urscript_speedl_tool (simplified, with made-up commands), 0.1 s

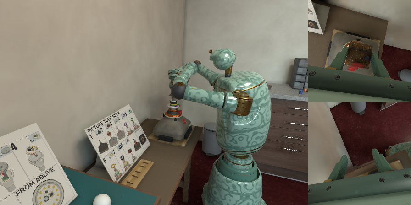R 206 431 1594, 29 87 41, 82 0 -57, 60. L 140 360 1347, -46 86 20, 38 -1 93, 55. Base. Camera 665, 0 30 95, 100 0 0

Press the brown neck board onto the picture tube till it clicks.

right: speedl(in_tool([0.000, 0.000, 0.000, 0.00, 0.00, 0.00]), a=5)
right: rq_move(116)
left: speedl(in_tool([0.000, 0.000, 0.000, 0.00, 0.00, 0.00]), a=5)
left: rq_move(151)
set_base([0.000, 0.000, 0.00])
